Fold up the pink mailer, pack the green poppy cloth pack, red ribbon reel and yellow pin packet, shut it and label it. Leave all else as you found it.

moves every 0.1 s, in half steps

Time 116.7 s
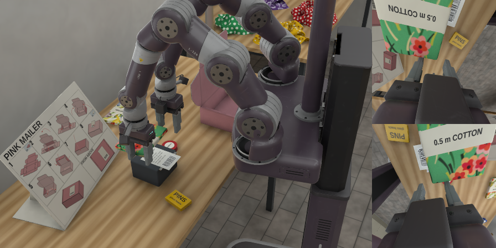C537 R478730549501600500411501547051e513614557 L457730510499600499590500456051e489611498

R566496570499498502500 L576498588503506497500
R564496570 L574498588
R564496570501498502500 L574498588
R564496572 L577498590504506499500
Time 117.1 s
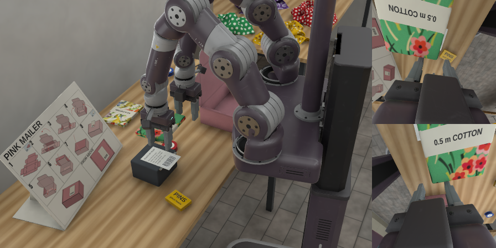C537 R492730565501600501412500548051e518608566 L471730527499600498590500455051e497610509

R564496572499498502500 L575498590
R564496570499498502500 L574498588
R564496570e537490548 L574498588506506498500e523500527
R566496570500498500500e547494548 L573498591506508498500e538502552
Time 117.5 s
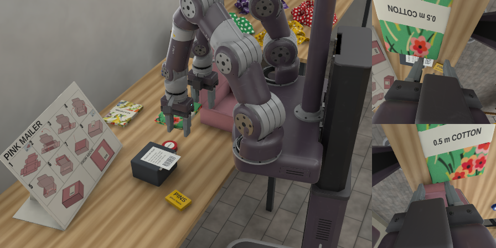C537 R506730582500600500413500549051e524605577 L485730543499600498589500454051e506610519

R566496570e551496547 L573498591e541506554
R566496570e549496547 L575496592e544508549
R566498570501498502500e551498547 L575498592506506498500e548512543
R567498567e553498544 L573496591e545514540
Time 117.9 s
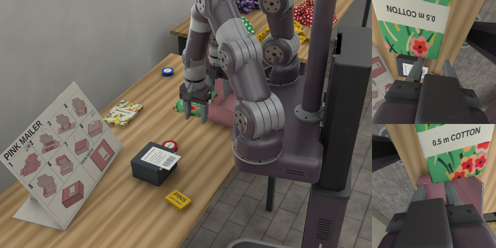C537 R521730599500600501414500551051e535605588 L500730560499600497588500453051e515612529

R567498567 L573496591e545516538
R566496565498496501500 L573496591508508498500
R569496567 L573496593
R568498565 L573496591
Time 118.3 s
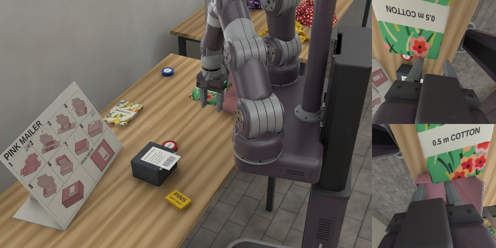C537 R535729616500600501414499551051e545605598 L514730577498600497588500452051e524616537

R568498565500498500500 L575496590505506497500
R568498563 L573496591
R568500563498498499500 L573496591
R564504562 L569500590508506498500
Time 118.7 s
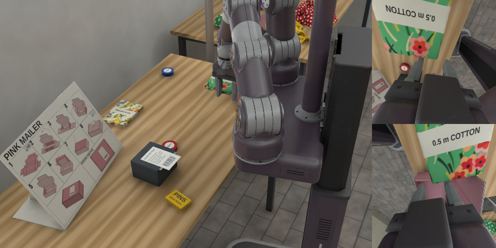C537 R549729632500600502415499552051e555606607 L528730593499600497587500451051e532623545

R539528556 L546522583
R512552545 L519548572
R484562525 L491558552505506497500
R470556506 L476552533
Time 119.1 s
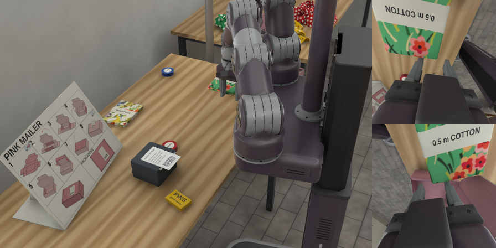C537 R551740643500600502415500552051e557614619 L529741604499600497587499450051e534636553

R471542493 L478538520
R480526487 L489520513
R490512486 L499506511
R498504484 L503498512
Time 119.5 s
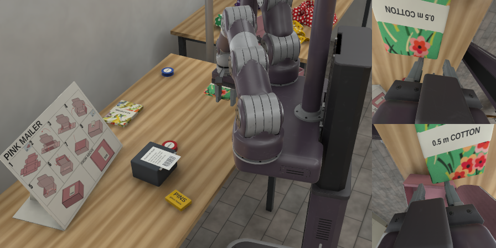C537 R548745644501600502415500552051e553620623 L526746605500600497587499450051e532641555

hold
L505494511
hold
R494498477 L501492504
R490498470 L497492497
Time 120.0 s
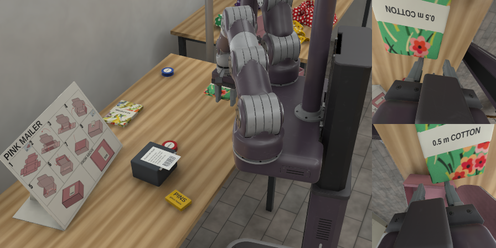C537 R548745644500600502415499552051e553620623 L526746605500600498587499450051e531641555

R483496457 L489490482
R473492443 L482486470
R462480431 L472474456504502499500
R455470421496492501500 L463464445504500499500
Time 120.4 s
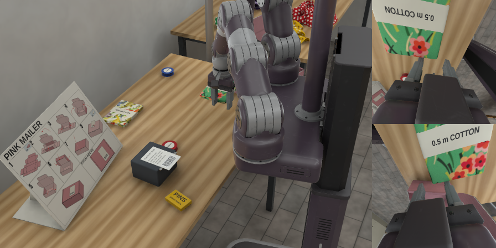C537 R542743636500600502415499552051e549617618 L521744597500600498587499451051e528634551

R450464418496490501500 L460458440504498499500
R447462416494490500500 L460456440504498501500
R447466415494490500500 L459460438504498501500
R446472413496490501500 L458464434504498499500
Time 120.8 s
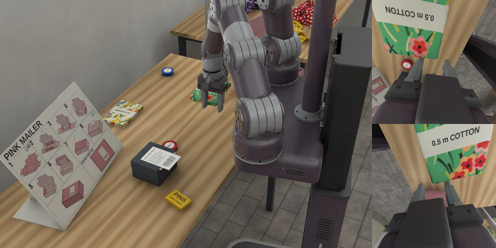C537 R531735621500600502412499548051e542610606 L511736582500600499589500454051e523622542

R446478413496490501500 L456474435502498499500
R446484411 L456480433
R445494409496494501500 L455490431502500501500
R445498409496494501500 L456494433504498501500
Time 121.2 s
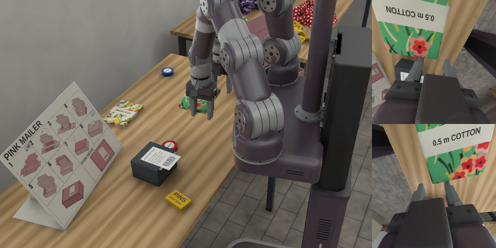C537 R520732605501600502410500544051e535607594 L502733565500600498591500458051e516615533

R445500409496494501500 L455496431
R444500409497494503500 L453496431502500501500
R444500409497492503500 L455498429502500501500
R444502411 L455498431502500499500
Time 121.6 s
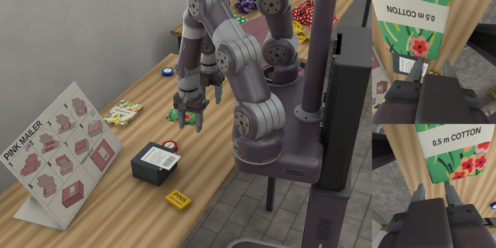C537 R510733589501600502409500542051e528608582 L492733549500600499592500461051e509612525

R444502409495490503500 L455498429502500499500
R442500412495490503500 L455498429502498501500
R442498412497490503500 L455500429502498501500
R442500412497490503500 L455500429502500501500
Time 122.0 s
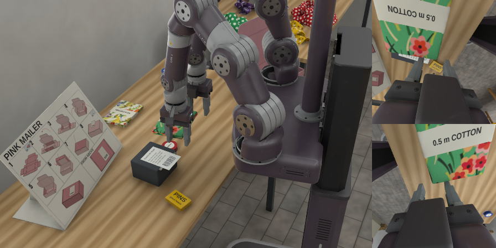C537 R498734573502600502408501539051e522611572 L482734532500600499594500465051e501611516

R442500412 L455498429502500501500
R443500414495492505500 L455498431502500501500
R448498420495490505500 L461500438502500499500
R455498431 L470500448500500500500
